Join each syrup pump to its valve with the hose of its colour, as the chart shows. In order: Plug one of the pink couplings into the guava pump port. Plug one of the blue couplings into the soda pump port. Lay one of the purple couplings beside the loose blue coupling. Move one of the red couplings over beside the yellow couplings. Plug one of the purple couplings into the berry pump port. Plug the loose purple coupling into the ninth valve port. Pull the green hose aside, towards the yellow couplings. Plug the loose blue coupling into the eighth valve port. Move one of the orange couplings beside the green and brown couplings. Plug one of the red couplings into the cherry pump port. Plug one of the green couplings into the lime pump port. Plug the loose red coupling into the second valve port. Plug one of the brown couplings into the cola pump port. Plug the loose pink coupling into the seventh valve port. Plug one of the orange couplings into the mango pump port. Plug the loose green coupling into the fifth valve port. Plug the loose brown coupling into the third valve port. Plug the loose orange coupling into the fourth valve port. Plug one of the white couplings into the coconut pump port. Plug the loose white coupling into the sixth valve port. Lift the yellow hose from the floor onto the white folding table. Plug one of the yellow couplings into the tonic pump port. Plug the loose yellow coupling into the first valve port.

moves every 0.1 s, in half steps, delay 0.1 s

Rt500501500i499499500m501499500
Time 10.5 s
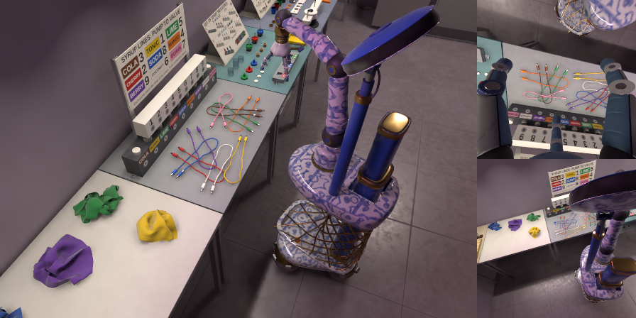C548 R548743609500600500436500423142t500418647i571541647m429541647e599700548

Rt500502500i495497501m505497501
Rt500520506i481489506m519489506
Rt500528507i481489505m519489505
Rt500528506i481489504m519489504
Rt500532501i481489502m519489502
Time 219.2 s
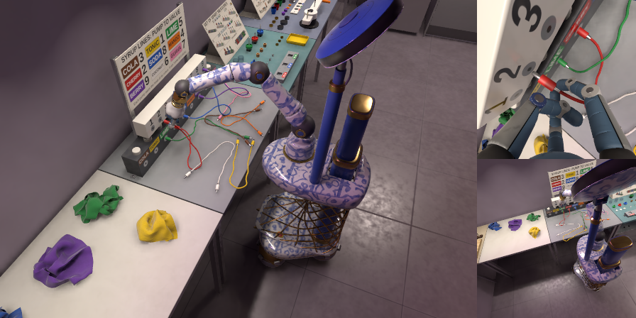C548 R417788566462591514585541467017t500528600i510503645m490503645e521720567

R497502500499502499500
R494502503
R490500505500500500500
R489498506
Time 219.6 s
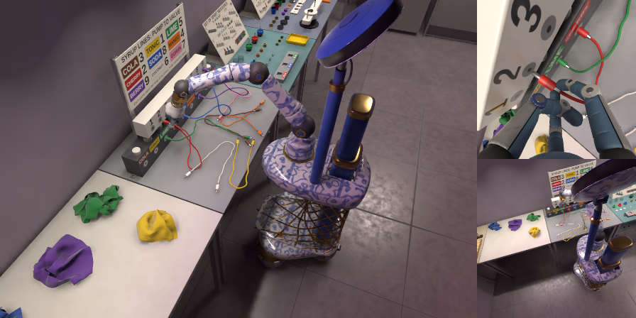C548 R416789566462592514585540466017t500528600i510503645m490503645e520720567

R487498505
R490500505
R494496503
R497492503
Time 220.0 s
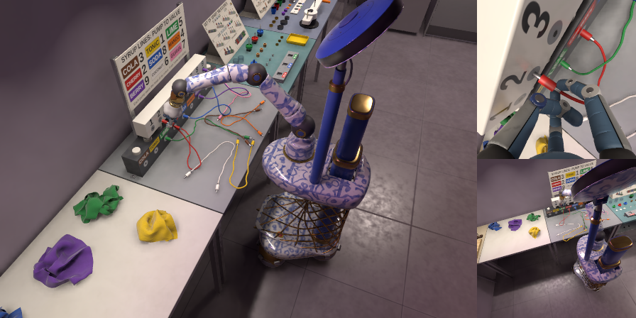C548 R414789567462591514585540467017t500528600i510504645m490503645e518722567

R499490501
R499490501
R496492502
R493494504
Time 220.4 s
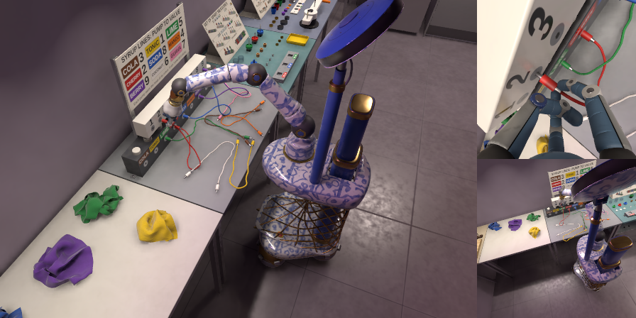C548 R414787567462591514585540467018t500528601i510505645m490504646e518722567

R489496506
R485496508
R481498509
R478498512
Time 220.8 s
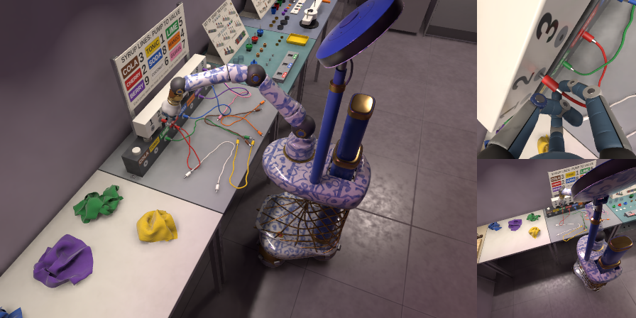C548 R413786567462591514585540467019t500528600i510507646m489506646e517723567

R476494514
R476496514t500500501i492492495
R478498512t500500502i492489495m509490494
R482500511i491490495m510490495
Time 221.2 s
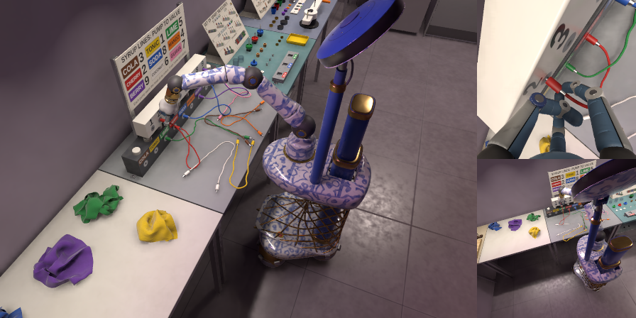C548 R410785569463592514585540467024t500528601i510513646m489512647e514727567

R485496508
R485496508
R486496509
R488496508
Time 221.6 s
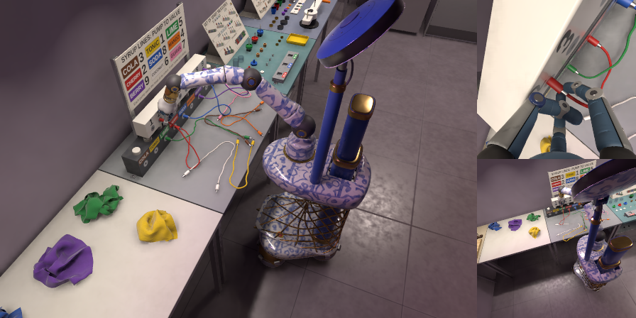C548 R409784569463592514586539467028t500528602i510516647m489515648e513728567

R489496506
R501502501
R515510495
R521510492
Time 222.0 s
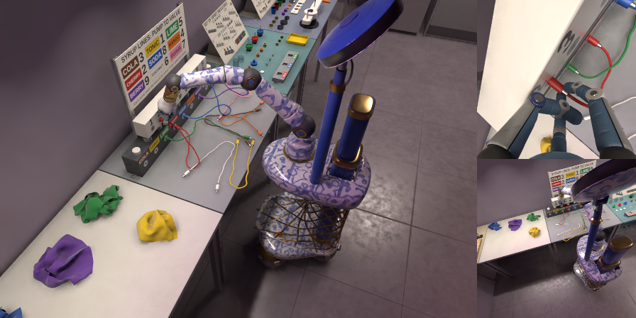C548 R409784569463592514586540467027t500528602i510515647m489514648e513727567

R520508494i490494495m510493495
R513504495i490500496m510500496
hold
hold
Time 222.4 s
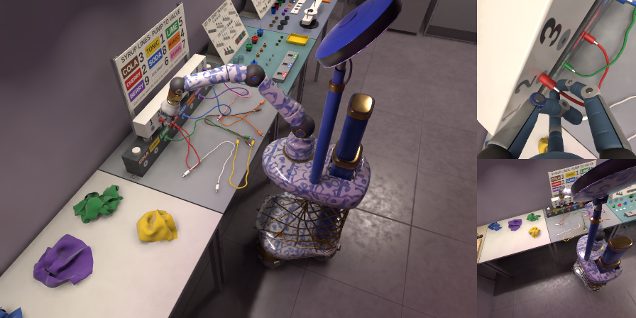C548 R412786568462591514585541467017t500528602i510503646m489502646e517723567

hold
Ri508505499m492505500
Rm492505499
Ri508504499m492504499
Ri505503501m496502500
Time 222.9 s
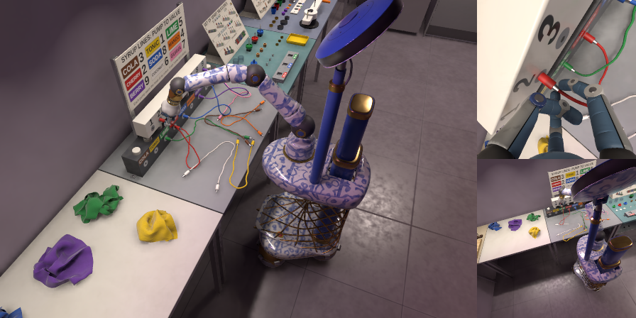C548 R413786568462591514585541467023t500528602i514507645m486506646e517723567

Ri500501502m501501501
Rt500500498i498500502
Rm503501501
hold
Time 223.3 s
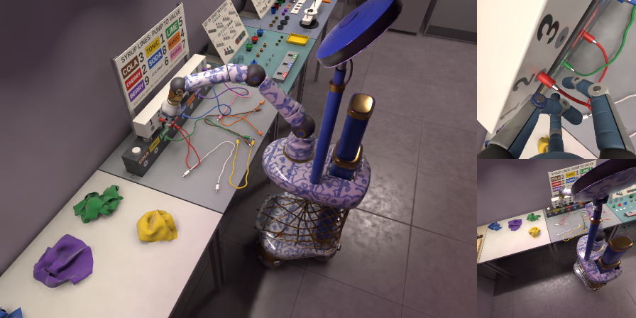C548 R413786568462591514585541467028t500528602i517509646m483508646e517723567

Ri499500500
Ri499500500
Rt500500501
hold
R501498501t500500502
R504492498
R508484497
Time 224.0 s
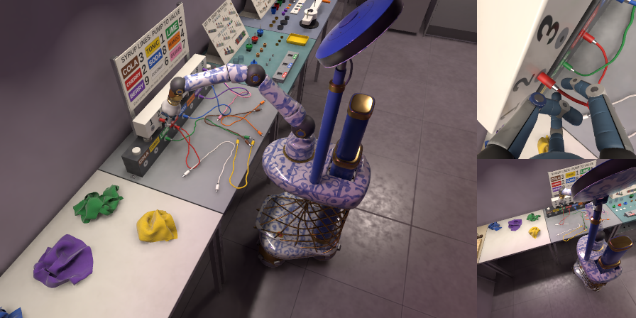C548 R413786568462591514585541467026t500528602i515508647m485509647e517723567

R520474494500502500500
R532468495500506500500
R552468502500514500500
R568474515501526501500
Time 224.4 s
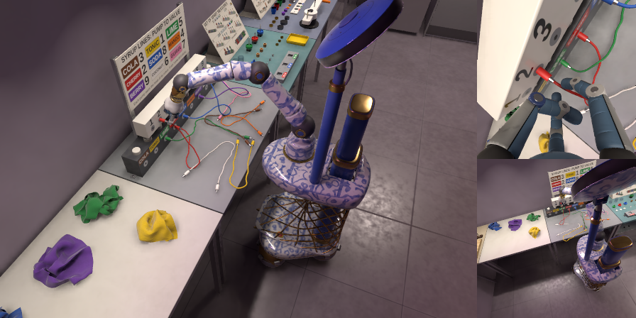C548 R418781567462591515584541464026t500528603i515508647m485509647e521719566

R585490535501542501500
R595508550501554501500
R603526568503568503500
R605538581504576501500
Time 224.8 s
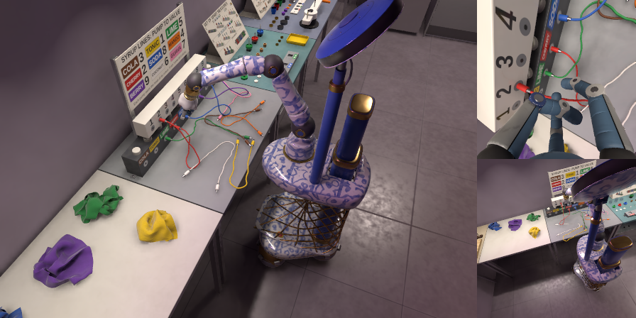C548 R436780575467590528567543440026t500528603i515508647m485509647e535710563

R606546588506582500500
R605548590506584500500
R606548588506584500500
R606548588507584498500
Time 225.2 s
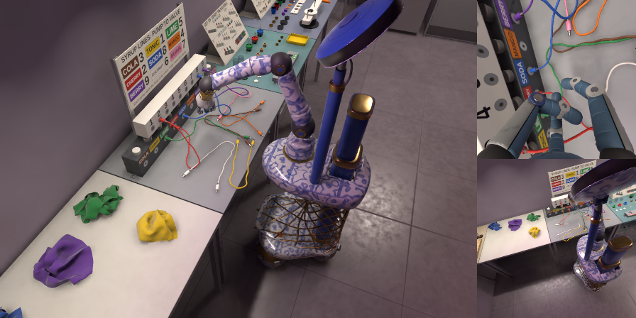C548 R459790593487589544522546414026t500528603i515508647m485509647e543706561

R605548590506584497500
R605548590506582497500
R605550590506582497500
R605550590505584494500
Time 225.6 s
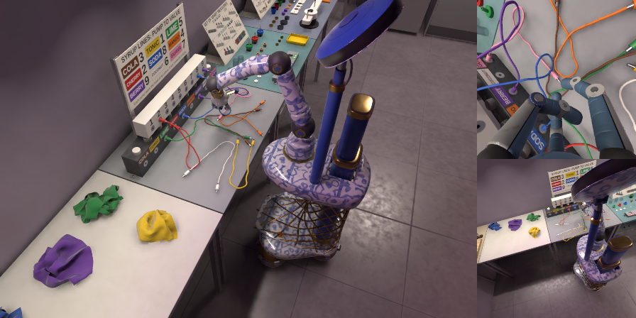C548 R485801614519587546465549420026t500528603i515508647m485509647e541707565

R602548587505582494500
R599548584504578496500
R589548575504570496500
R574548564504558496500
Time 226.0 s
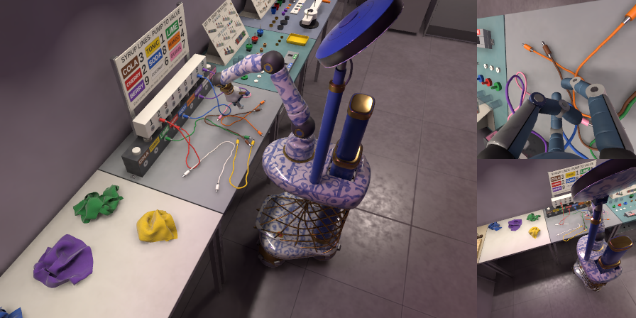C548 R506811631544585530430553452026t500528603i515508647m485509647e535712575

R557548547501542496500
R542546534501528499500
R526540519501514499500
R514532508500506500500
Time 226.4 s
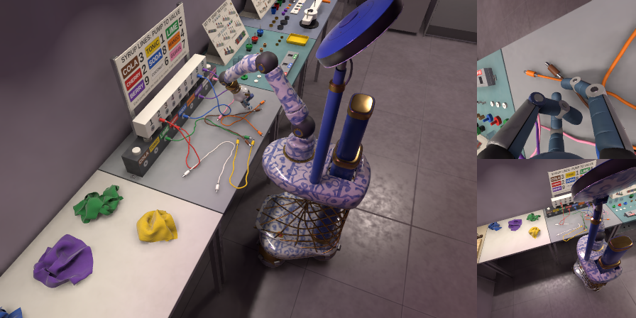C548 R516820638551584520422555470026t500528603i515508647m485509647e531717581

R506522503
R503514500
R500506500
R500502500
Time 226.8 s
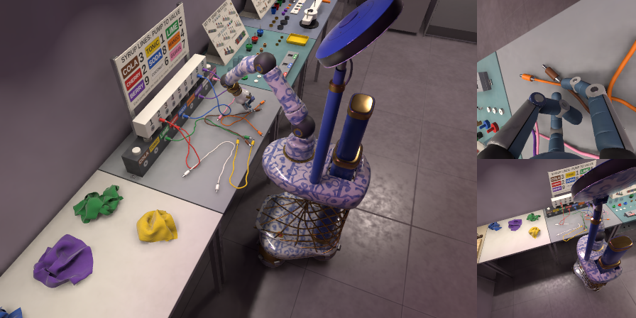C548 R517824639551584519421555471026t500528603i515508647m485509647e529719584

hold
hold
R504502501
R510508504500504500500
R514514505500506500500
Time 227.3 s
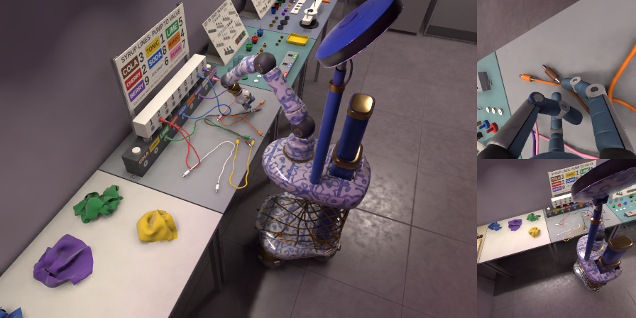C548 R518825639551584518421554471026t500528603i515508647m485509647e529720584

R516520507500506500500
R514522505500504500500
R510520504
R506514503
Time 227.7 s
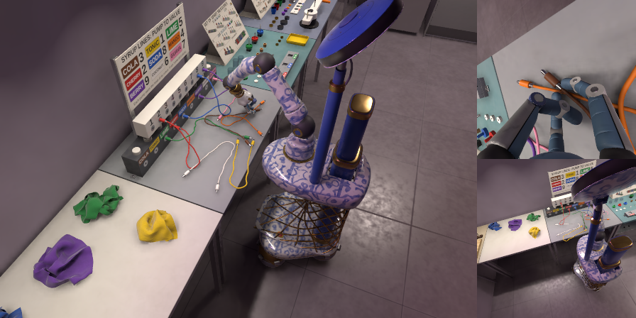C548 R520829640552584517420555474026t500528603i515508647m485509647e529721586

R503510500
R503508500500502500500
hold
hold
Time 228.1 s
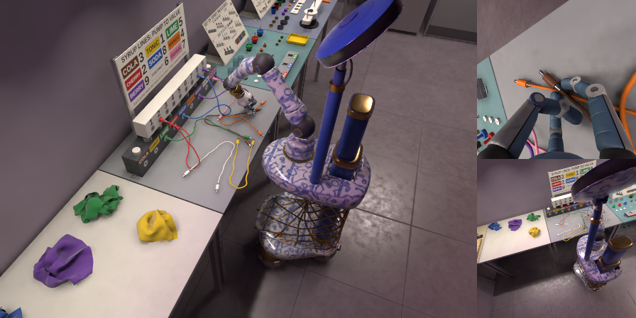C548 R521831640552584517420554475024t500528603i515508647m486505645e528722586

Ri500501500
R506502500
R506500500
R506500500
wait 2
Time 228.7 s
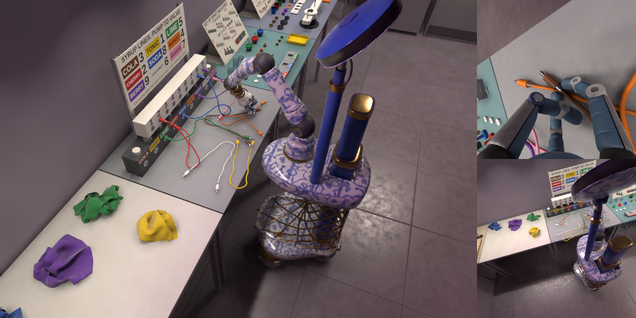C548 R521830640552584517420554475025t500528603i515509647m487506645e528721586

hold
Ri492495500m510496499
Ri487492495m513494495
Ri486492494m513494495
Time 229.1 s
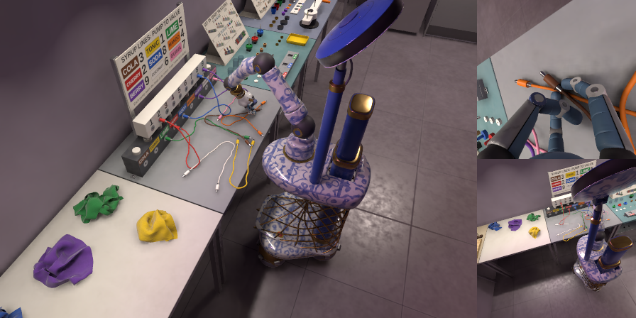C548 R521830640552584517420554475020t500528603i512507647m490505645e528721586

R501500499i484491490m515494491
Ri484493490m517495490
Ri484495491m516497491
Ri484498492m515499492
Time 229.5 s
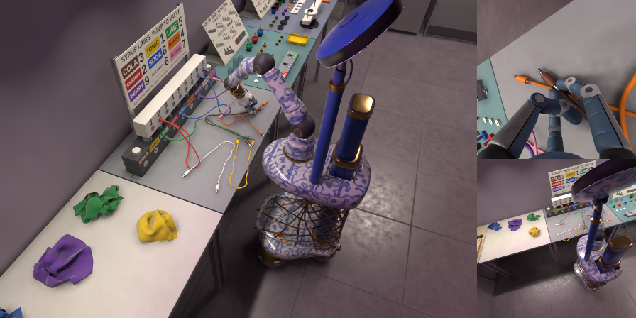C548 R521831640552584517420555475015t500528603i511501645m492499644e528721586

Rm515500492
hold
hold
hold
Re516498518
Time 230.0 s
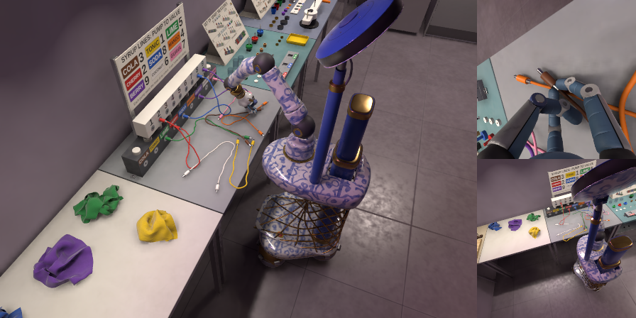C548 R521831640552584517420555475015t500528603i511501645m492499644e528721586

Re532498536
Re540500545
Re541502547
Re543506548
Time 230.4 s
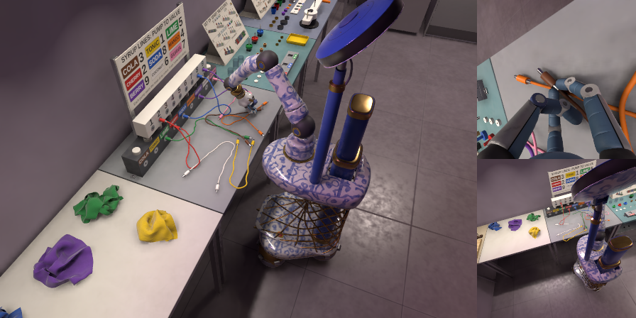C548 R522831640552584517420555475015t500528603i511501645m492499644e534721592

Re543510548
Re544514549
Re544520552
R500502500e546526554
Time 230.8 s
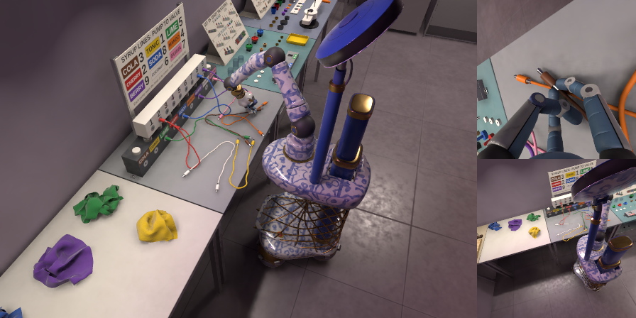C548 R522830640552584517420555475015t500528603i511501645m492499644e543723602

Re546530554
R500496500e537524540
R500486500
R500476497500496500500
